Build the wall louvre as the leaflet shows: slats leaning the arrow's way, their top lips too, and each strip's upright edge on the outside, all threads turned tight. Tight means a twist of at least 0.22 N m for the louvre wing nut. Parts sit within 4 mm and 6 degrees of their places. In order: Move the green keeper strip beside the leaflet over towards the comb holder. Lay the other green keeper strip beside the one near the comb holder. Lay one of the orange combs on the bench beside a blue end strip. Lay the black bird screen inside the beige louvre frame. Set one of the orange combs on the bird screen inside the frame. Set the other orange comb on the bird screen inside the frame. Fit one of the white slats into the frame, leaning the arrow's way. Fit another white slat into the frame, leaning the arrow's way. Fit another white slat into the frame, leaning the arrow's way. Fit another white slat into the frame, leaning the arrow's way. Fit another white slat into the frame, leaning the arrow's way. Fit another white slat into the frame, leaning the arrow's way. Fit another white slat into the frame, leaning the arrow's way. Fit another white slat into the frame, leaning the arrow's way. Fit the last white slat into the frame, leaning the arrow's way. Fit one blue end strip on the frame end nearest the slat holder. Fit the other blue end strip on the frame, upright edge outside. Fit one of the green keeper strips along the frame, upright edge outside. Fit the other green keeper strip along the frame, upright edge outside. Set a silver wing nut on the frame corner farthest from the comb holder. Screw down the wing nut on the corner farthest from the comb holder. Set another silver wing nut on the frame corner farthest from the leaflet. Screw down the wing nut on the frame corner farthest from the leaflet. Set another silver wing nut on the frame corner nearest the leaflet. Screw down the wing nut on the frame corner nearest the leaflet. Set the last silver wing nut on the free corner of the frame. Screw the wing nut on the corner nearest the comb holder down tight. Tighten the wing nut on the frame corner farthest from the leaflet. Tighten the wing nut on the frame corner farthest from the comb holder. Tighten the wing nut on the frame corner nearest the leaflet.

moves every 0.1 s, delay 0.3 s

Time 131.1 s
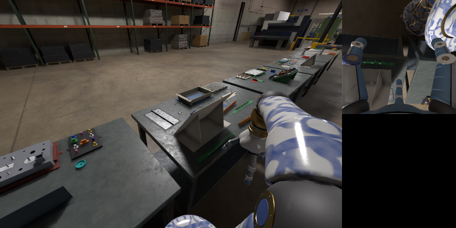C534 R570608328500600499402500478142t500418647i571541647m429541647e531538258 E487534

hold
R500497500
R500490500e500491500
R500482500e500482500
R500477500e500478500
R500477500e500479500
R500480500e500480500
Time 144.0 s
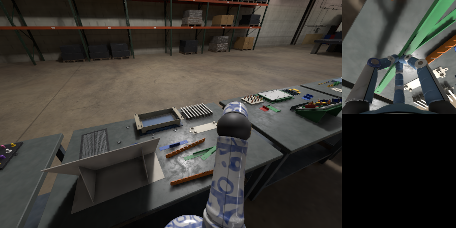C534 R585651395500600500439500579000t500491646i505504646m495504646e547565326 E487534

B517443513
B516445512
B516447512
B515450511
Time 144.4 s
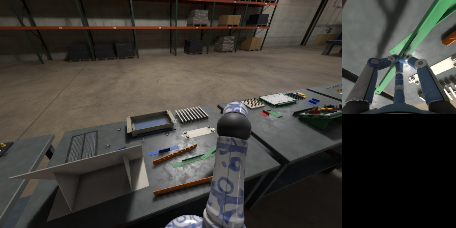C534 R585651395500600500439500579000t500491646i505504646m495504646e547565326 E487534

B514453511
B512457510
B512460509
B511463508
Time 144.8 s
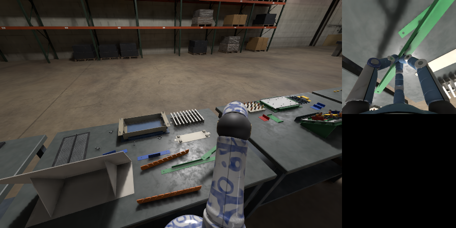C534 R585651395500600500439500579000t500491646i505504646m495504646e547565326 E487534

B510466508
B508470507
B508473506
B507477505
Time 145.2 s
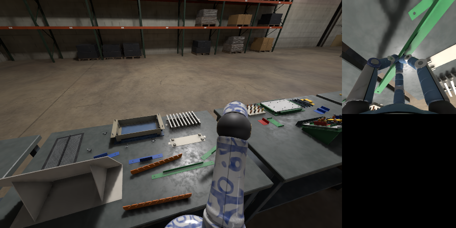C534 R584651395500600500439500579000t500491646i505504646m495504646e547565326 E487534

B506481504
B504485503
B503489503
B502492502
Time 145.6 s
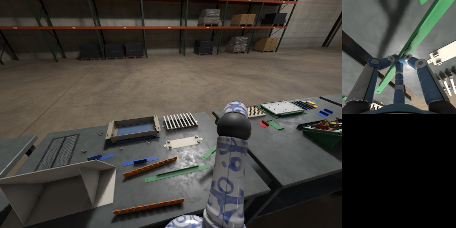C534 R585651395500600500439500579000t500491646i505504646m495504646e547565326 E487534

hold
hold
hold
hold
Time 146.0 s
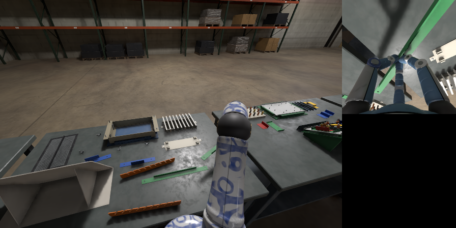C534 R584651395500600500439500579000t500491646i505504646m495504646e547565326 E487534

hold
R504503504500491500500
R508507508500481500500
R513512512500471500500
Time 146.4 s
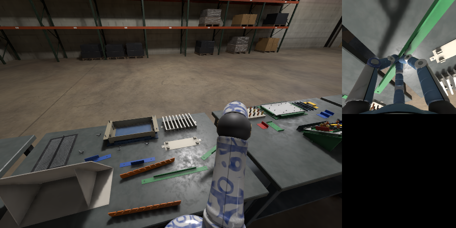C534 R585651395500600500437500578000t500491646i505504646m495504646e547565326 E487534

R516514515500463500500
R519517518501457500500
R520518520501455500500
R517516517501460500500
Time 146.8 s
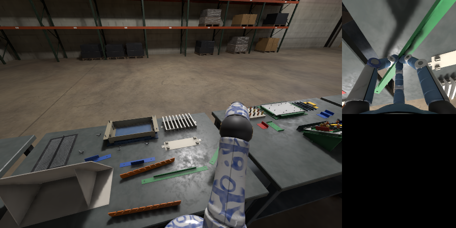C534 R591657401500600499408500540000t500491646i505504646m495504646e554572330 E487534

R514513513501468500500
R509508509501479500500
R506505505501488500500
R502502502501494500500
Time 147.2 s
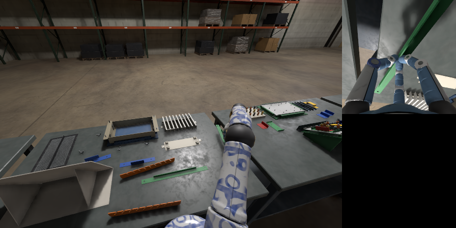C534 R598663407499600499401499486000t500491646i505504645m495504645e562586336 E487534

hold
hold
hold
hold
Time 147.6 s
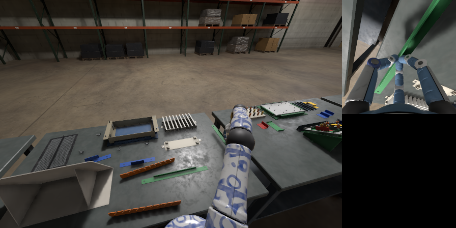C534 R598664408499600500402499479000t500491646i505504645m495504645e564589336 E487534

R500507500499500499500
R500515500
R500518500499501500500
R500517499499501500500
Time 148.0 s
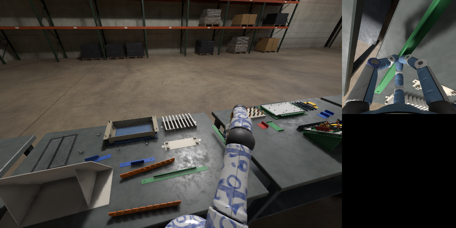C534 R598665408499600499402499479000t500491646i505504645m495504645e563590337 E487534

R500514500
R499510500
hold
hold
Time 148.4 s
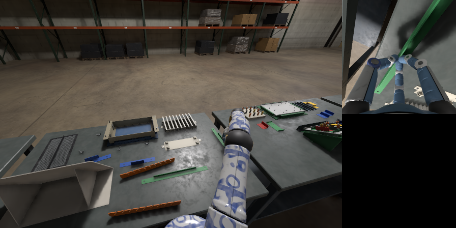C534 R598673408500600498402499479000t500491646i505504645m495504645e564593338 E487534

hold
R500500500
hold
R500501500
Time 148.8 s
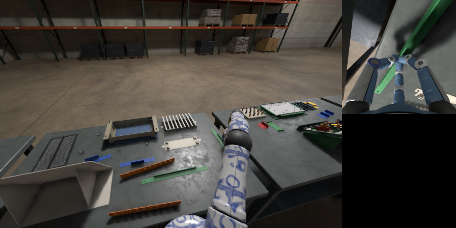C534 R598674408500600498402499479000t500491646i505504645m495504645e564593338 E487534

R500503500
R500504500
R500504500
R500504500
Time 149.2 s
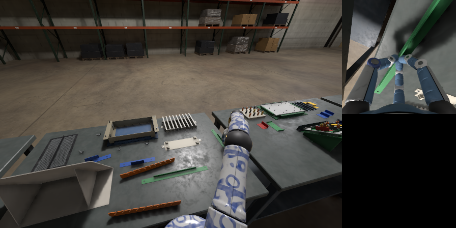C534 R598675408500600498402499479000t500491646i505504645m495504645e564594338 E487534

R500499500
hold
hold
hold
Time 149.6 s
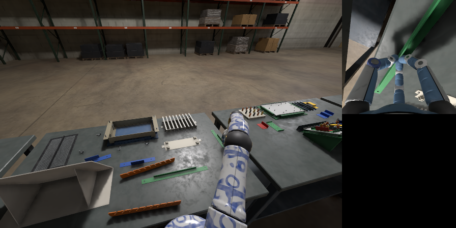C534 R598676408500600498402499479000t500491646i505504645m495504645e564594338 E487534

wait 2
Rt500514492i484490488m517490488
R500500499t500502499i497498499m503498499
Rt500499500i501500500m499500500
Rt500499500i501500500m499500500
Rt500499499i501501499m499501499
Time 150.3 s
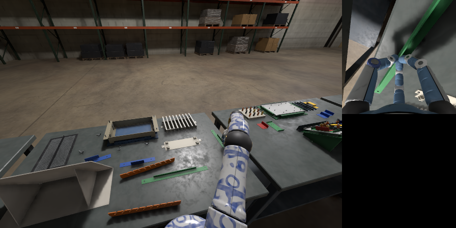C534 R598676408500600498402499479001t500489646i506505646m494505646e564594338 E487534

Rt500498499i501501499m498501499
Rt500493500i507504500m493504500
Rt500490500i509504500m491504500
Rt500494501m492503501
Ri505502501m495502501
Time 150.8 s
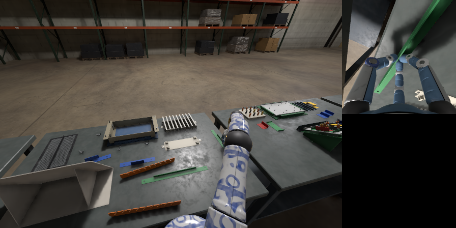C534 R598676408500600498402499479008t500486646i509506646m491506646e564594338 E487534

R500497500
R500490500t500501500
R500483500
R500481500
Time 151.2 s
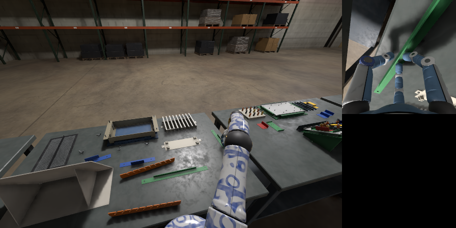C534 R598676408500600498402499479023t500479647i516510646m484510646e564594338 E487534

R500479500
R499474500
R493472496500503500500
R479478489500508500500
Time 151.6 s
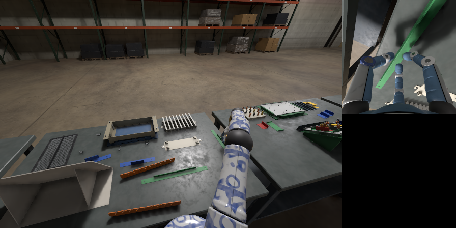C534 R598669408500600498402499479023t500480647i517510647m483510647e563591337 E487534

R463485481500514500500
R450491475499519500500
R442495471499522500500
R440496469499524500500
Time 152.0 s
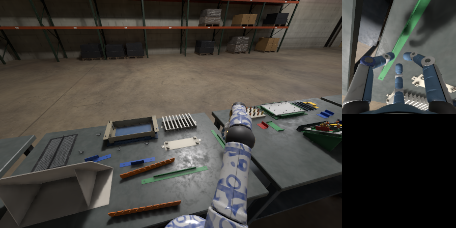C534 R592659405500600499401500488023t500480647i517510647m483510647e557577332 E487534

R439496468499524500500
R440496468499524500500
R439496468499524501500
R439496469499524501500
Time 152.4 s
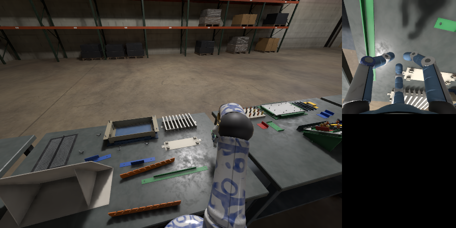C534 R568656393500600499402501521023t500480647i517510647m483510647e542559321 E487534

R439497469499524500500
R439497469499524500500
R439496469499524501500
R439496469499524501500
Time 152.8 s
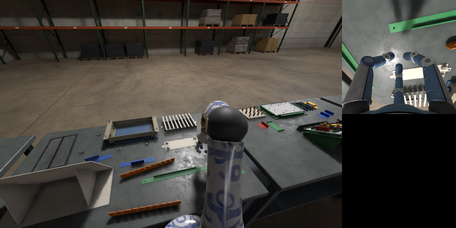C534 R541655379500600499416501555023t500480647i517510647m483510647e529549309 E487534

R439496469499524501500
R439496469499524501500
R442496471500523501500
R448497474500520500500
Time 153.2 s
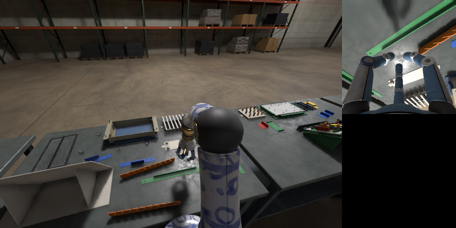C534 R512653363500600499445501584023t500480647i517510647m483510647e521544298 E487534

R458498479499516500500
R471498486499511501500
R483499492500506501500
R493499497500503501500
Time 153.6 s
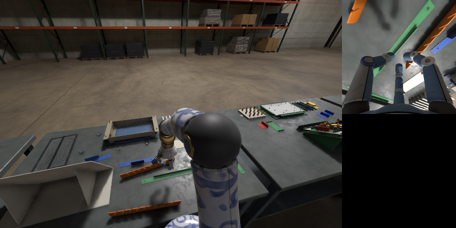C534 R492652353501600500470500595023t500480647i517510647m483510647e516542291 E487534

hold
hold
hold
R510508505
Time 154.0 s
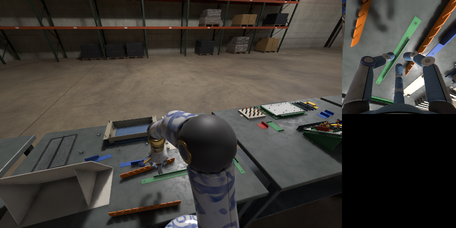C534 R485651350500600500479500598023t500480647i517510647m483510647e515542290 E487534

R521517511
R529524516
R533527518500499500500
R535527518e498510523
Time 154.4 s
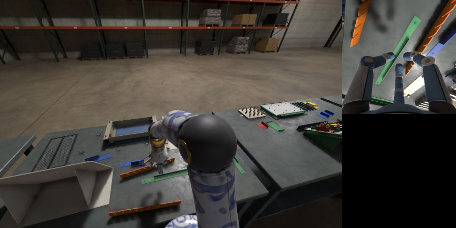C534 R488654352500600499478501598023t500480647i517510647m483510647e515543293 E487534

R533526517
R523524512
R514522507
R506518503
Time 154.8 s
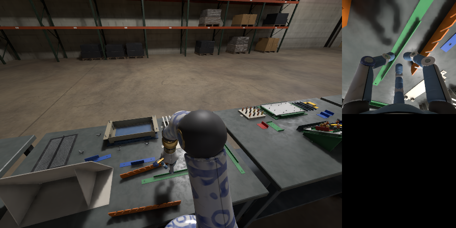C534 R504667360499600499477501597023t500480647i517510647m483510647e515547303 E487534

R502515501
R500508500
hold
hold
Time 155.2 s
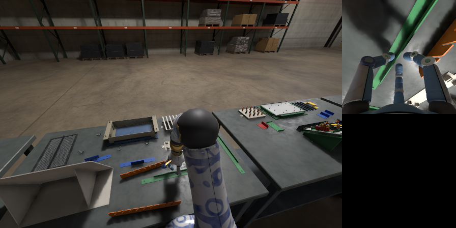C534 R508674362499600499478501597023t500480647i517510647m483510647e514551310 E487534

hold
R500500500
Rt500505500i496497500m504497500
hold
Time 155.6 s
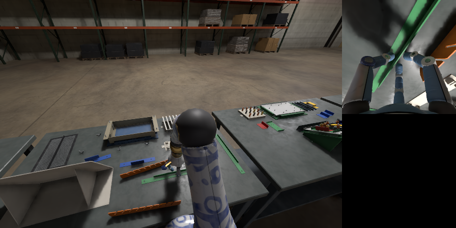C534 R508676362499600499477501597023t500480647i517510647m483510647e514551310 E487534

Rt500505500i495497500m505497500
Rt500505500i495497500m505497500
Rt500505500i495497500m505498500
Rt500505500i495497500m505497500
Rt500500499i495497500m505497500
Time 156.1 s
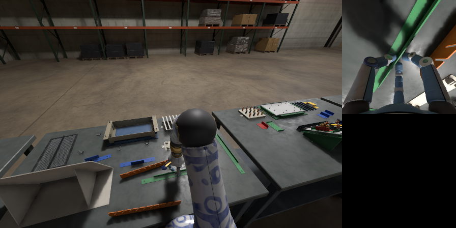C534 R508676362499600499477501597011t500486647i512507647m488507647e514551310 E487534

Ri494497499m501499499
Rt500507497i493496496m506496496
Rt500516493i484490488m517490488
Rt500524487i476485479m526485480
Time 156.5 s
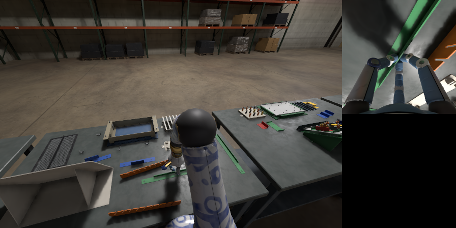C534 R508676362499600499477501597004t500487647i507504648m492505647e514551310 E487534

Rt500524485i474484476m527484477
R500493500i475484477
R500480500
R500468499
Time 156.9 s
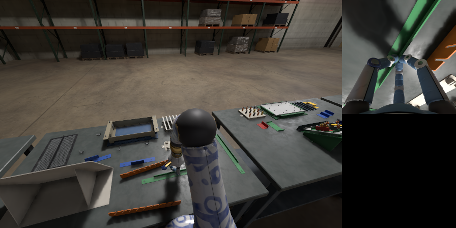C534 R508676362499600499477501597000t500491646i505504646m494504646e514551310 E487534

R500462499
R508464505500505499500
R523472514500514499500
R536484521499522500500
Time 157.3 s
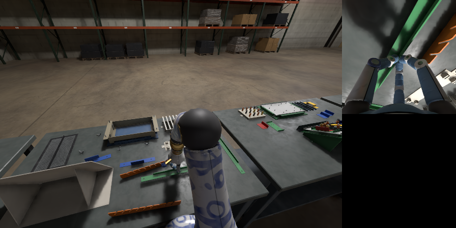C534 R508664362499600499477500597000t500491646i505504646m494504646e516546302 E487534

R545496526499527500500
R549504529500529500500
R550506529500530500500
R550506529500530499500
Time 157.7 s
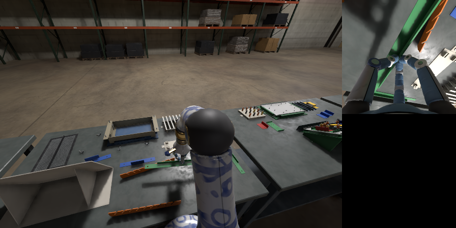C534 R521656370500600499507501600000t500491646i505504646m494504646e520547304 E487534

R550506529501530499500
R549506528501530499500
R550506528501530500500
R550506529501530500500
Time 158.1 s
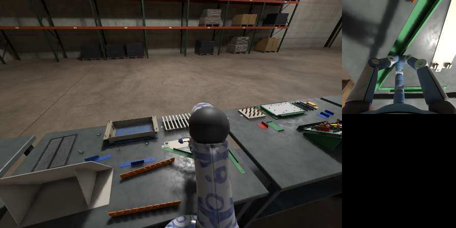C534 R540659381500600498545502589000t500491646i505504646m494504646e524554316 E487534

R550506529500529500500
R547505528500528499500
R545505526501527499500
R536505521501523499500
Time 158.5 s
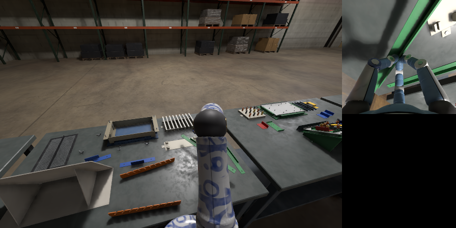C534 R562661393499600499580501560000t500491646i505504646m494504646e532566330 E487534

R525503514501515500500
R513501508501508500500
R505500503
hold
